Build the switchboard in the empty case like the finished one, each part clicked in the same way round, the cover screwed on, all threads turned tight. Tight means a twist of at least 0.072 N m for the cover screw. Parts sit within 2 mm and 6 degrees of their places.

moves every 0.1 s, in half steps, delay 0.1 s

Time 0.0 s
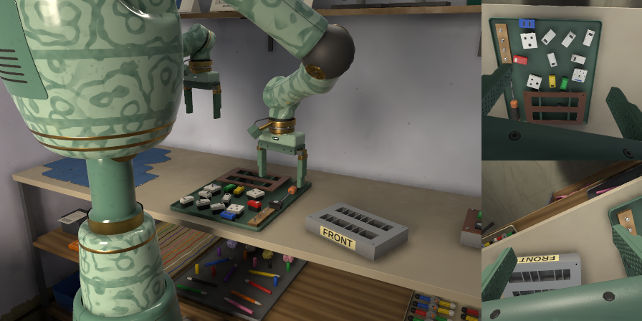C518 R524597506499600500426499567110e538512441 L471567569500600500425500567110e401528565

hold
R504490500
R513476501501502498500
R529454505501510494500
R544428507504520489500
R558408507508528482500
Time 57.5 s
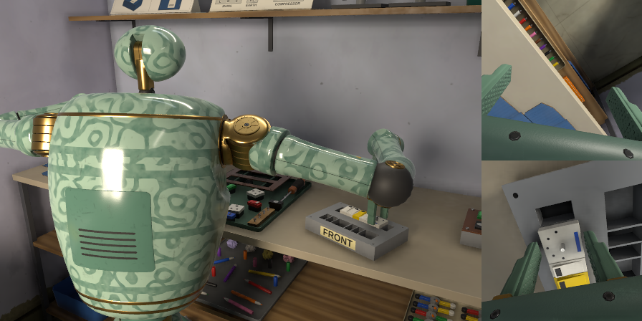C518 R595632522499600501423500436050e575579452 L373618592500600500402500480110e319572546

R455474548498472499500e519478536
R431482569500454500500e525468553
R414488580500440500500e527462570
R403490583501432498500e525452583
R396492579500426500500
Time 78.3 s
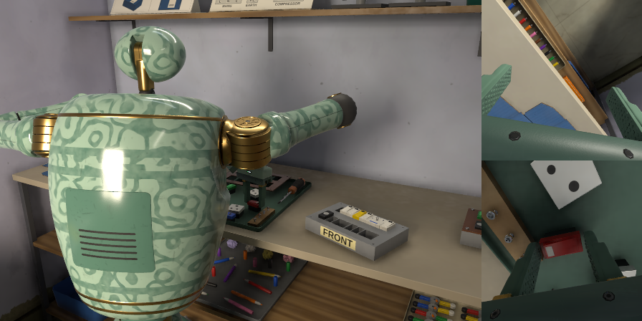C518 R509641568500600500426500567043e566557531 L373619592500600500402500480110e318572546

hold
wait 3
R498482499
R500464500
R504448497500498500500
R507440495500494500500
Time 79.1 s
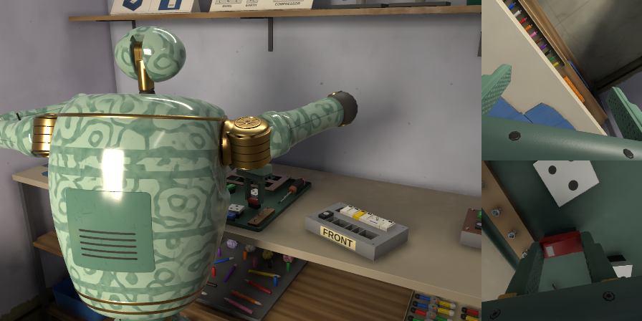C518 R509636568500600500426500567043e567554530 L373619592500600500402500480110e318572546

R522444489500482500500
R540454481500472500500
R563468469498460499500
R582478459498446499500
R598488447500432500500
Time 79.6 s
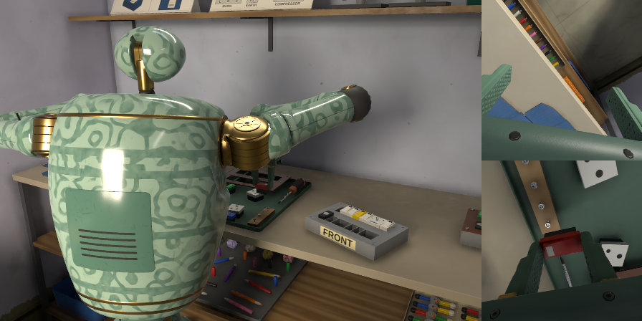C518 R521623562500600500411500545043e576552513 L373619592500600500402500480110e318572546

R606492438500422500500
R606492429499418497500
R604494425499418497500
R599496422499422497500
R591500423499430497500
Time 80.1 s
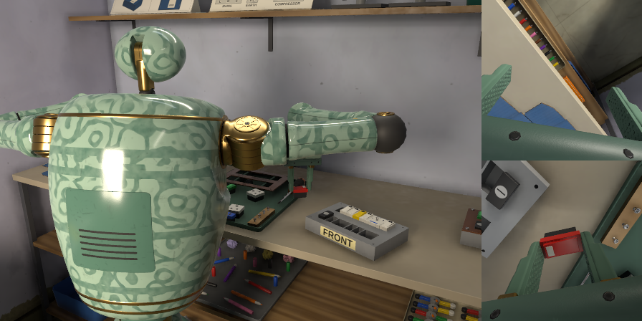C518 R549621545499600501404499474043e582565476 L373619592500600500402500480110e318572546

R575508432499442497500
R555518446498458499500
R536524465498474499500
R519526483499488497500
R508516493
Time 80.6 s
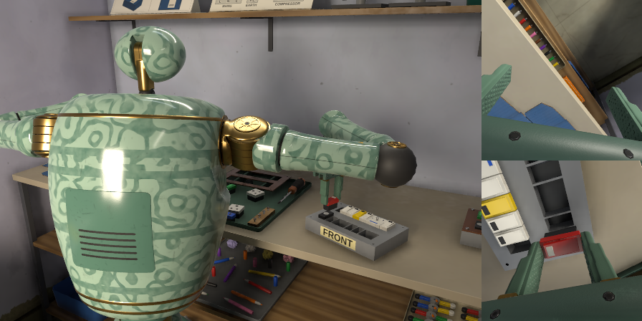C518 R564625531500600500422500437043e578572459 L373619592500600500402500480110e318572546

Re497508496
R498500499
hold
hold
R500506500
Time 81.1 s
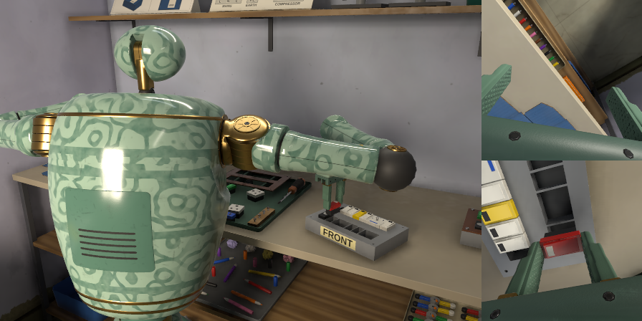C518 R565626530500600500423500437043e578573459 L373619592500600500402500480110e319572546

R500512500
R500518500
R499522497
R499526497
R500526500
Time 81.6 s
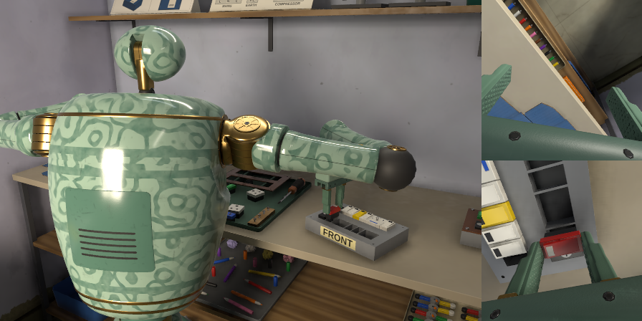C518 R565631530500600500423500437043e578573459 L373619592500600500402500480110e319572546

R501526498
R501528498
R501534498499500502500
R501526498
R501510498
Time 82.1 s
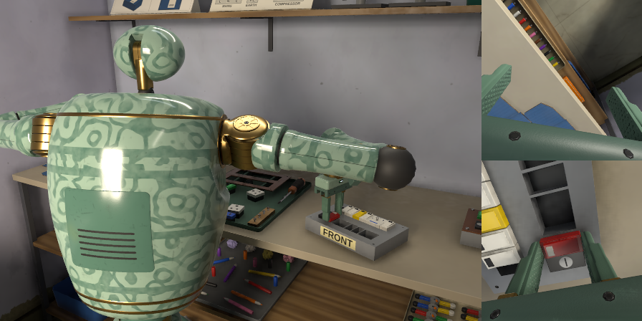C518 R565636530500600500423500436043e578573459 L373619592500600500402500480110e319572546

R501500498
R501498498
hold
hold
hold
R501498498500500500510
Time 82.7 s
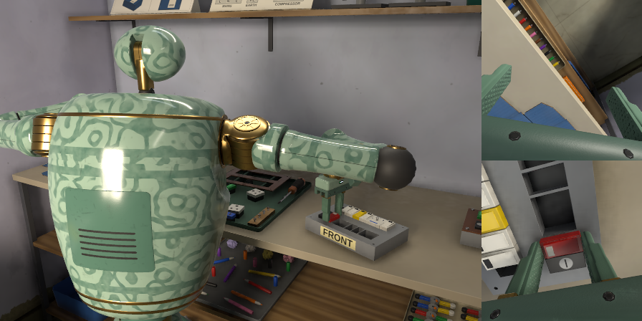C518 R565636530500600500423500436043e578573459 L373619592500600500402500480110e318572546

R501498498500500500507
hold
hold
R500496500
R500484500
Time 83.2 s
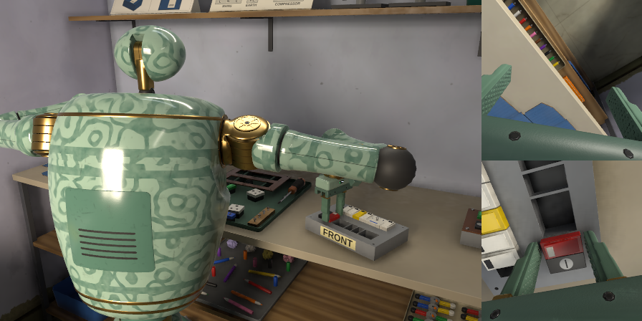C518 R565635530500600500423500436050e578573459 L373619592500600500402500480110e319572546

R496472503
R484468516500498500500
R467470534500494500500
R443476553500488500500
R419482567500484500500
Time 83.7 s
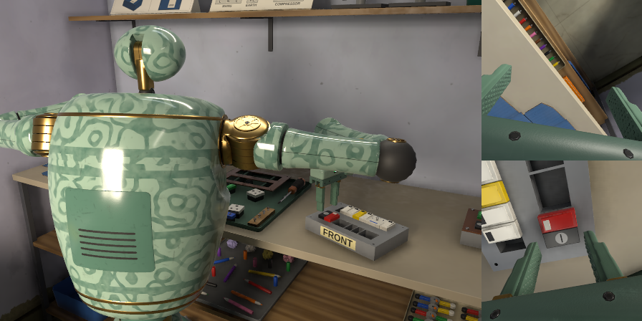C518 R558628537500600500426500433050e581568469 L373618592500600500402500480110e319572546

R403486572500480500500
R397490566500478500500
R391492556499478502500e488456628
R386492548501478503500
R379492540502476501500
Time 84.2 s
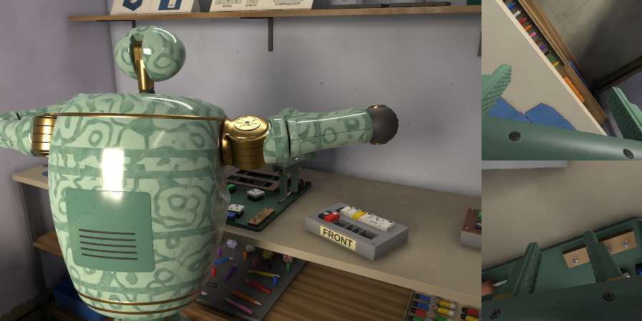C518 R529625554500600499441500419050e579556504 L373619592500600500402500480110e319572546

R379492528502476501500
R385496518502480501500
R393504511501482503500
R413516504501486503500
R434526500502490501500
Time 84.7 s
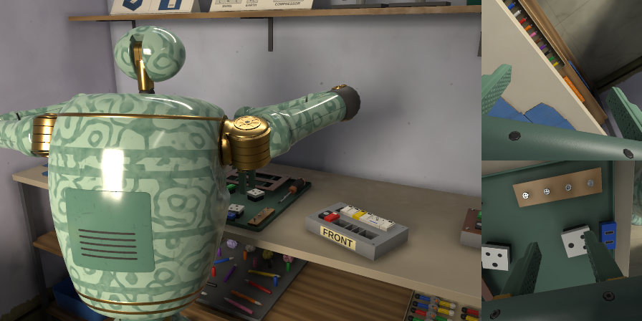C518 R499626559501600500457500410050e564552532 L373619592500600500402500480110e319572546

R461532496502494501500
R483530497501496503500
R496518500
hold
R498500499500500500500
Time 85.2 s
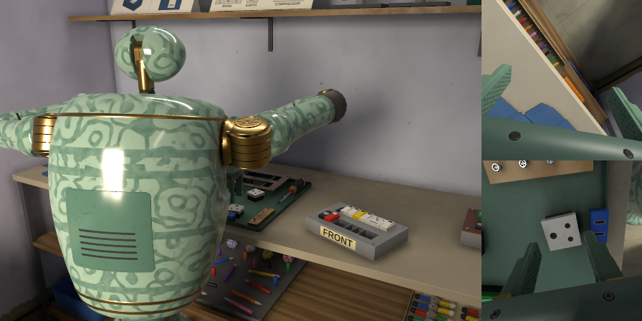C518 R494632558500600500460500408050e560555537 L373619592500600500402500480110e318572546

hold
R501500498
R506504497
R509514496
R510526494
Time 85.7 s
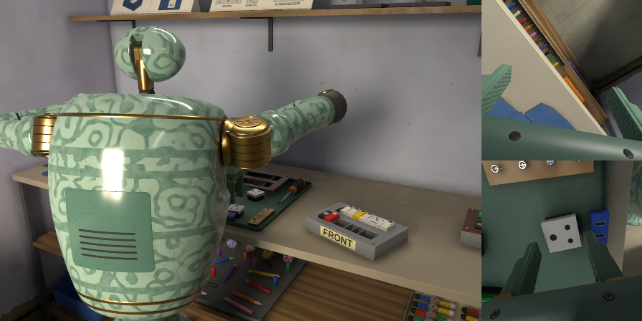C518 R495634558500600500460500408050e561557537 L373619592500600500402500480110e318572546

R512534495
R509532496
R504522497
hold
R498502499
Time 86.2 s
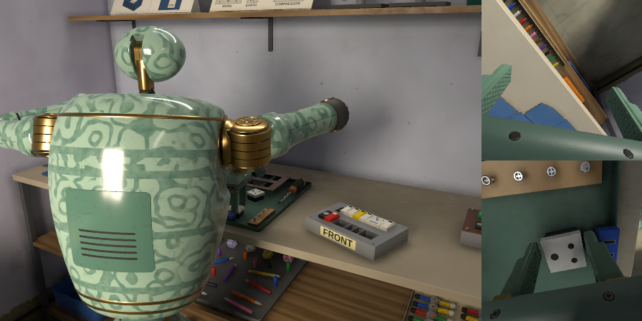C518 R497641557500600500460500408050e562561536 L373619592500600500402500480110e318572546

hold
R501500498500500500484
hold
hold
R498498499
hold
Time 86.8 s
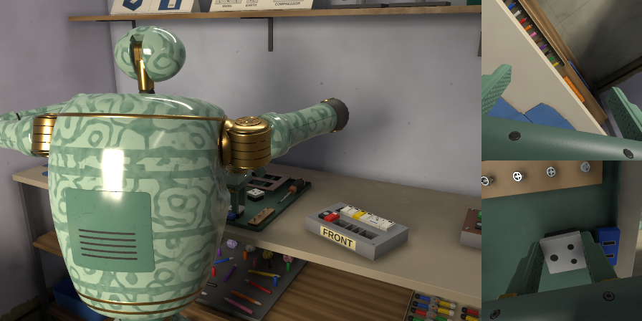C518 R497641557500600500460500408043e562561536 L373619592500600500402500480110e318572546

hold
hold
R500482500
R500464500
R504448500
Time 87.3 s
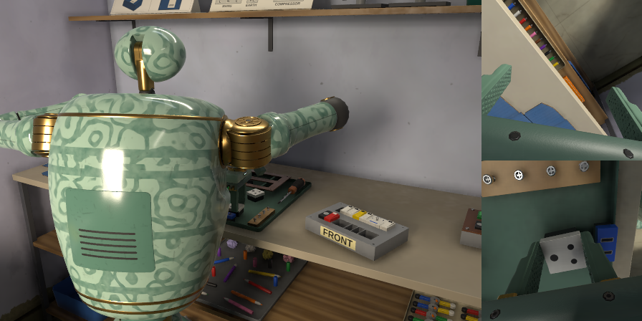C518 R496637557500600500460500408043e562559536 L373619592500600500402500480110e318572546

R512440500500502500500
R529446498500504500500
R551458499500508500500
R578470496500512500500
R601478488498514499500
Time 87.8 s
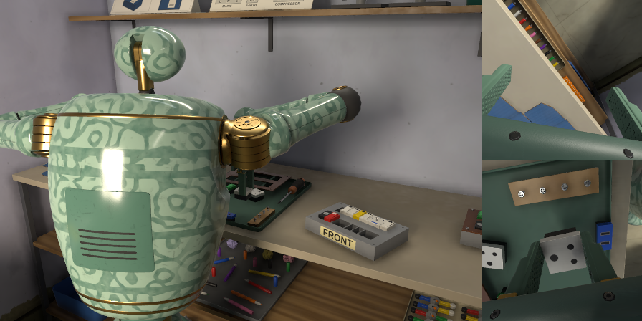C518 R508624557499600500454500411043e571552523 L373619592500600500402500480110e318572546

R613486478498518499500
R622492470501520498500
R622496458501520498500
R621494448498522499500
R618494437498522499500
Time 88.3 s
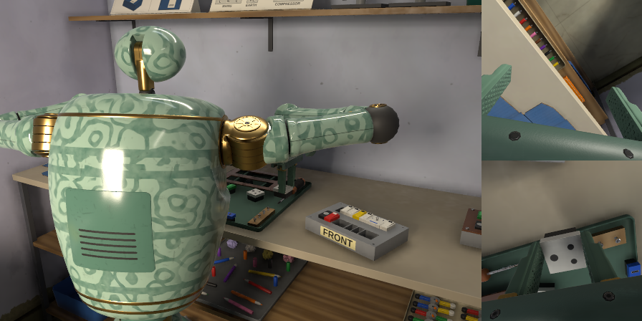C518 R540621548499600500439500421043e582560489 L373619592500600500402500480110e318572546

R610496431499522497500
R603498422499522497500
R594500418498520499500e470552385
R579510420498516499500e466548405
R558518434497512496500e468540430
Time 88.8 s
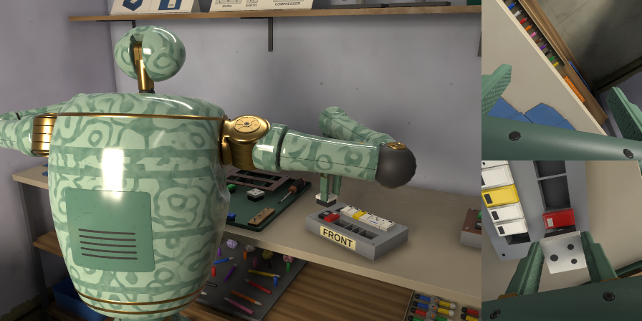C518 R566621528499600501426500433043e577574456 L373618592500600500402500480110e318572546

R539524455497508496500e476528452
R521526475
R509518489
hold
hold
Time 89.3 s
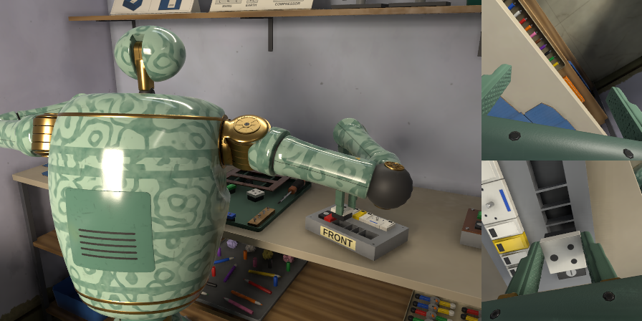C518 R572626521500600500423500436043e573578449 L373619592500600500402500480110e318572546

hold
R500504500
R500512500
R500518500
R501524498
R501524498
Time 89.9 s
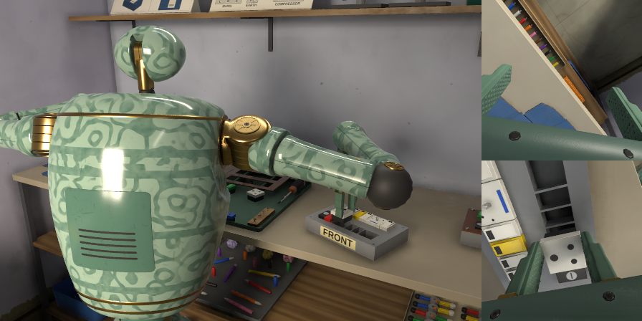C518 R572630522500600500423500436043e573579449 L373619592500600500402500480110e318572546

R500526500
R500526500
R500526500e497512501
R501520498
R501522498
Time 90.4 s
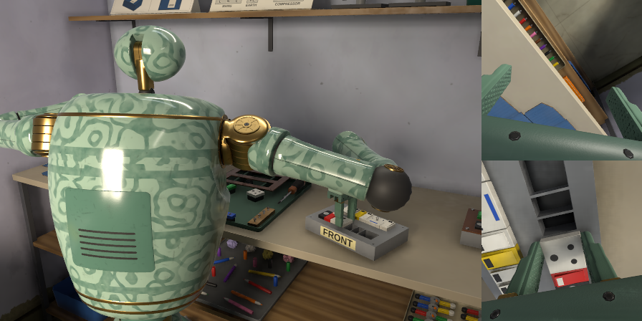C518 R572635522501600501423501436043e573581449 L373618592500600500402500480110e319572546

R501512498
R501502498
R501500498
hold
hold
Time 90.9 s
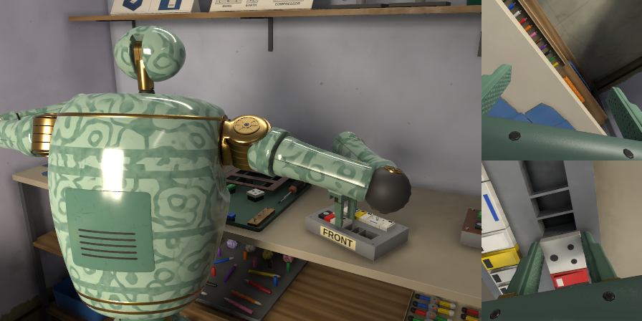C518 R572635522501600500423501436043e573580449 L373619592500600500402500480110e318572546

hold
R500500500497500501510
R500500500497500501507
hold
hold
R501488498
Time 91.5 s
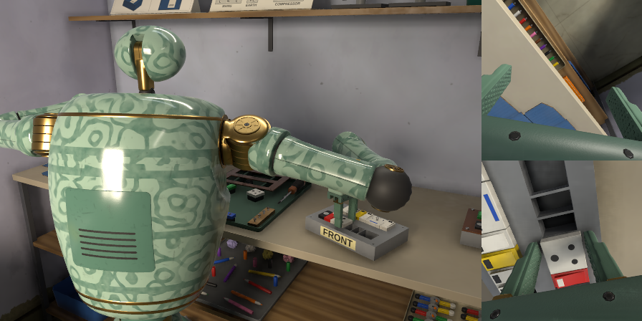C518 R572636522500600499423500436050e573580449 L373619592500600500402500480110e319572546

R501472498
R500460500e501498498
R498456499
R500466500
R500484500
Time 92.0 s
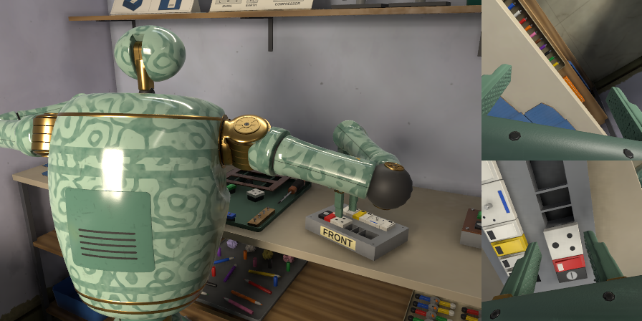C518 R572626521500600499423500436050e573578449 L373619592500600500402500480110e319572546

hold
hold
hold
B499497500
B496489500
B493482500
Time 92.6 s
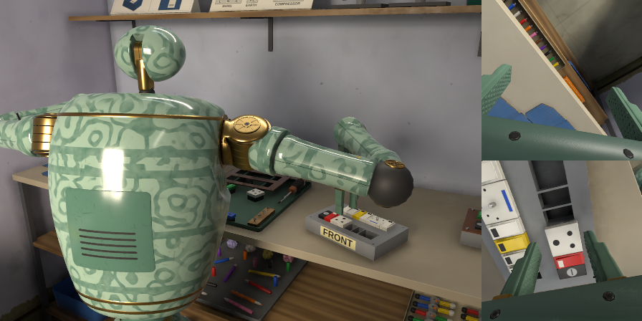C518 R573626521500600499423500436050e575578449 L374619591500600500402500480110e320572545

B493481499
B496489499
hold
hold
hold
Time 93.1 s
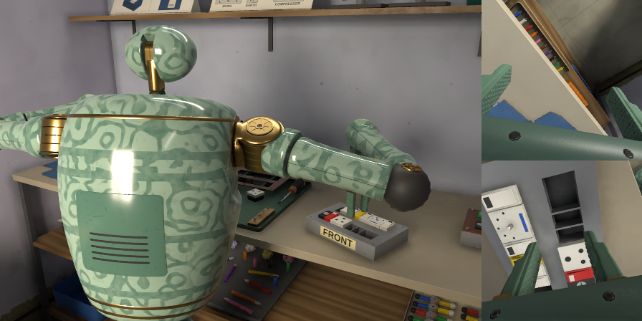C518 R578626518500600499423500436050e580578446 L379619588500600500402500480110e325572542

hold
hold
hold
hold
hold
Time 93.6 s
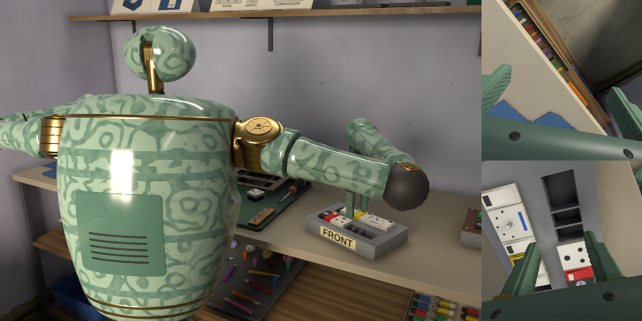C518 R578626518500600499423500436050e580578446 L380619588500600500402500480110e325572542

R490498510500498500500
R477498524500492500500
R459498544500478500500
R439496560500462500500
R420496570500448500500
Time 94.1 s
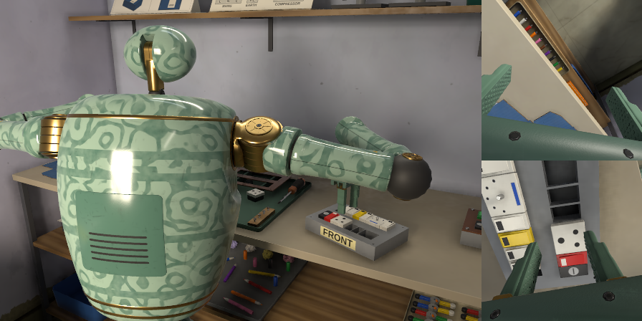C518 R570626526500600499435499424050e585573456 L380619588500600500402500480110e325572542

R406496574502438501500
R396494568502432501500
R391494560502426501500e506440629
R387494551501424503500
R384494543501422503500
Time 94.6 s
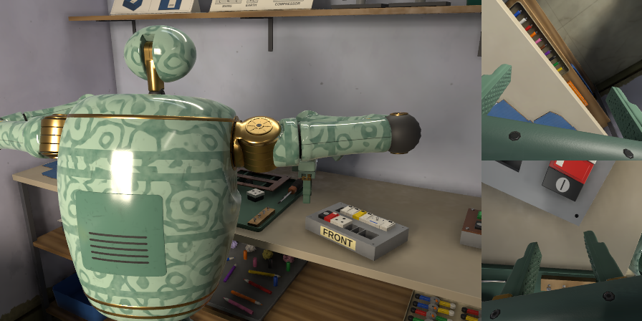C518 R542625544501600499493499400050e588557490 L380619588500600500402500480110e325572542

R379496536501422503500
R377494527502422501500
R374496517503424502500
R377498507501430503500
R386502498501438503500e426490599
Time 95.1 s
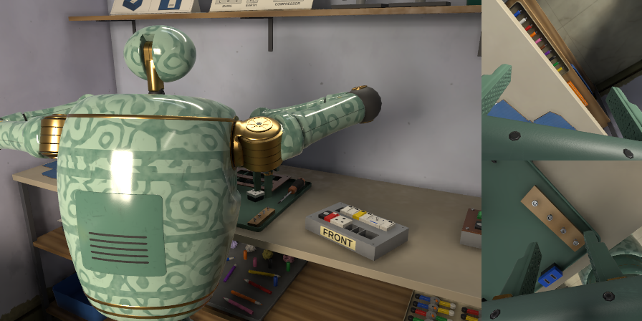C518 R508624550501600499560499420050e573550524 L380619588500600500402500480110e325572542

R401510493501448503500e429498582
R421518490501460503500
R441526490501470503500
R463528493502480501500
R481526496502488501500
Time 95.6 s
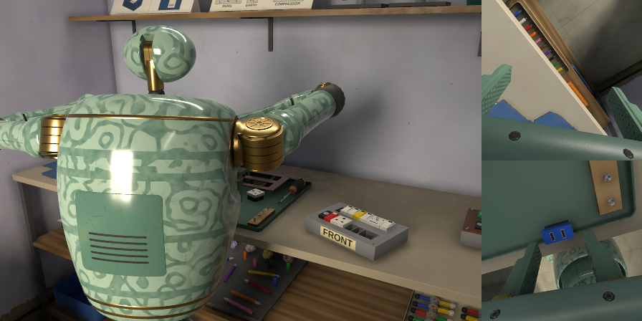C518 R489630548501600500584499445050e558553541 L380619588500600500402500480110e325572542

R494516499
hold
hold
hold
R498506499
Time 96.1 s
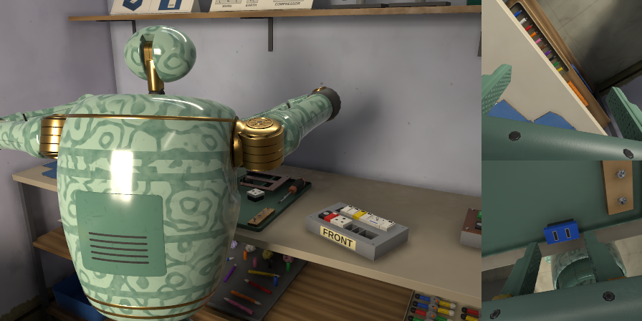C518 R488632548500600500585500447050e557555542 L380619588500600500402500480110e325572542

R499516497
R501528498
R501534498
R500530500
R500520500
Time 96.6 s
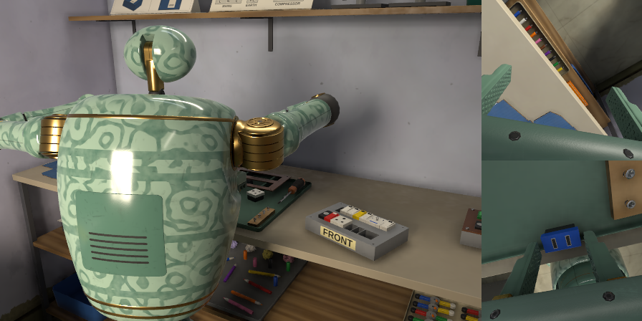C518 R488639548500600500585500447050e557560543 L380619588500600500402500480110e325572542

hold
hold
hold
R500500500500500500484
hold
hold
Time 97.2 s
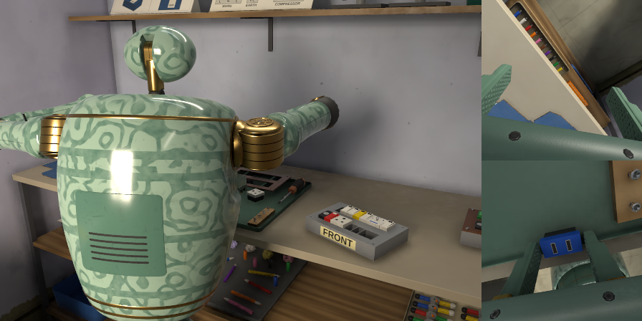C518 R488640548500600500585500447043e557561543 L380619588500600500402500480110e325572542

hold
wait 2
R499482497
R501464498
R503450499500502500500
R508442502500506500500
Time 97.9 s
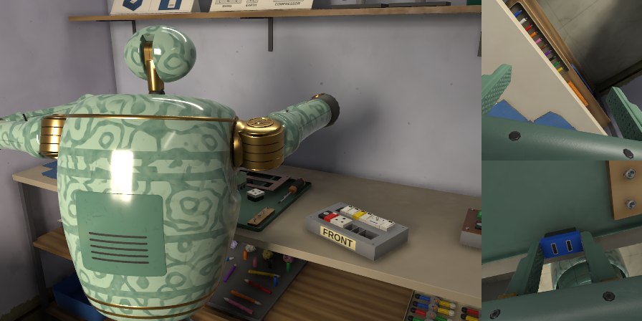C518 R489635548500600500585500447043e558556542 L380619588500600500402500480110e325572542

R527448506500514500500
R547458510500524500500
R572468511498538499500
R593478511498548499500
R610486504500558500500
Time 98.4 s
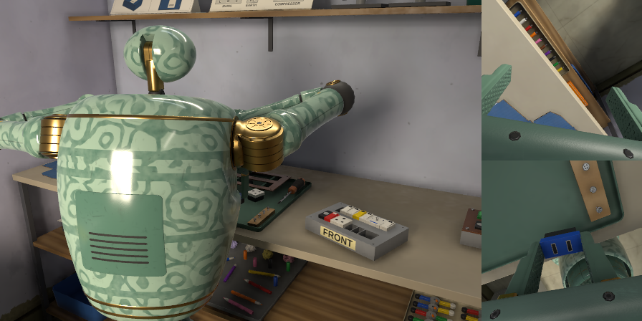C518 R501624550500600500570500429043e570549528 L380619588500600500402500480110e325572542

R624492496500568500500
R628494484498576499500
R627494475499578497500
R624496462499578497500
R619496452499578497500
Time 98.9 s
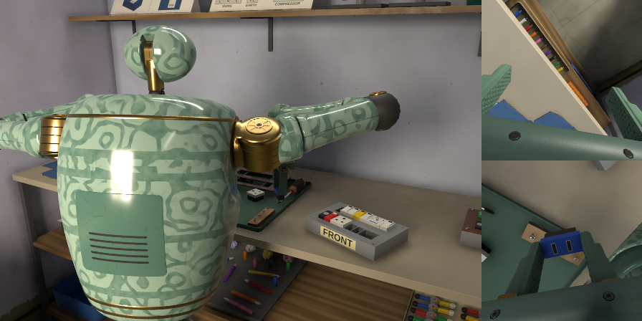C518 R534621547499600500510501401043e587555493 L380619588500600500402500480110e325572542

R616496441498580499500
R612496432498576499500
R605500423498572499500
R594504418497566498500e468570388
R574510425497552496500e465556407
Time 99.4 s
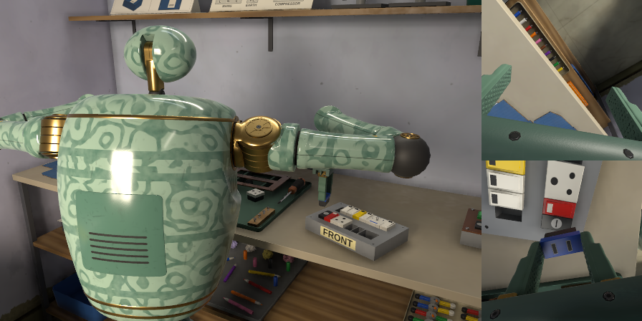C518 R564621529498600501443500418043e585574457 L380619588500600500402500480110e325572542

R556518437497540496500e467542429
R536524456497526498500
R520524477498514499500
R508516491
hold
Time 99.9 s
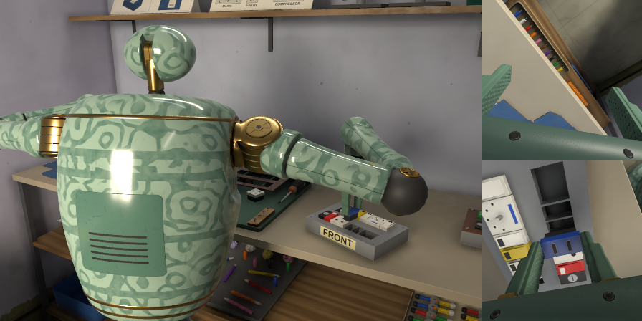C518 R575626517499600500423500436043e579581445 L380619588500600500402500480110e325572542

hold
hold
R501504498
R501512498
R501518498
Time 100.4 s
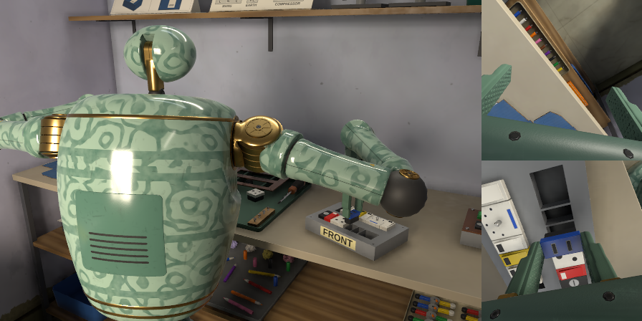C518 R575627517500600500423500436043e579581445 L380619588500600500402500480110e325572542

R500522500
R500526500
R501526498e496512500
R501526498
R501528498
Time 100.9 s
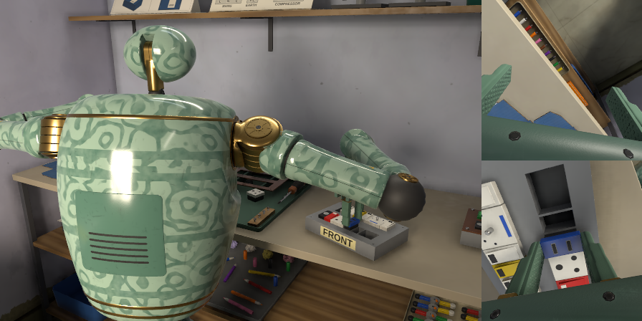C518 R576634517500600500423500436043e578584445 L379619588500600500402500480110e325572542

R501526498e501494498
R501526498
R501510498
R501500498
R501498498
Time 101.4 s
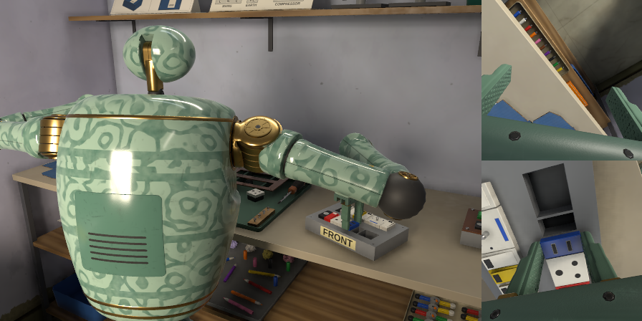C518 R575635517500600500423500436043e578582444 L380619588500600500402500480110e325572542

hold
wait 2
R501498498499500502510
R501498498499500502507
hold
hold
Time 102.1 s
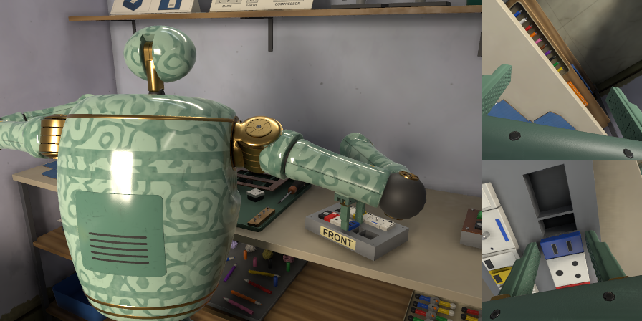C518 R576635517500600500423500436050e578582444 L380618588500600500402500480110e325572542

R498490499
R498472499
R500460500
R500458500
R501468498e503494504
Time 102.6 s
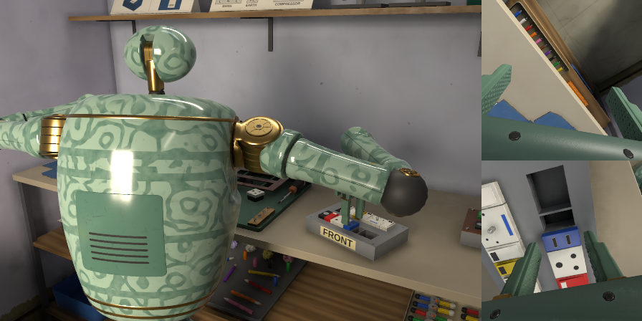C518 R576629517499600500423500436050e579579445 L380619588500600500402500480110e325572542

Re500502500
hold
hold
hold
B502503500
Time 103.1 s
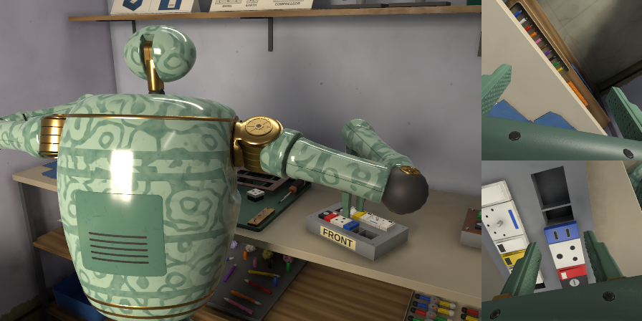C518 R576626517499600500423500436050e579579445 L380619588500600500402500480110e325572542

B506511500
R497498501 B510518499
B510517499
B505510499
hold
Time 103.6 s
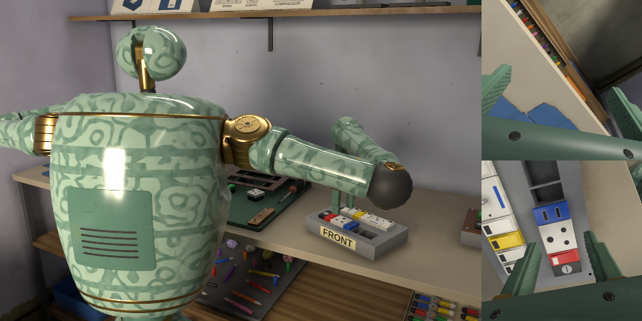C518 R569626522500600500423499436050e573579450 L373619594500600500402500480110e319572547

hold
hold
hold
hold
hold
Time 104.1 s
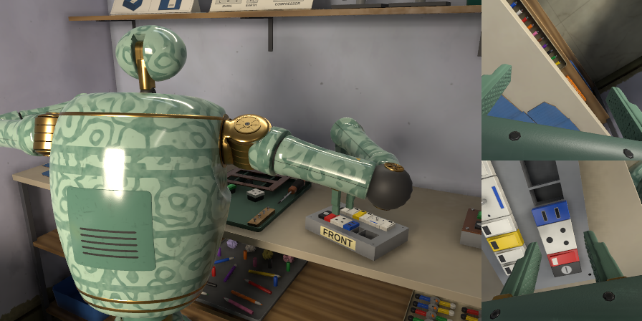C518 R570626521499600500423499437050e573579449 L374619593500600500402500481110e319572547

hold
hold
R491498511500496500500
R481498526500490500500
R462498547500474500500
R444498567500454500500
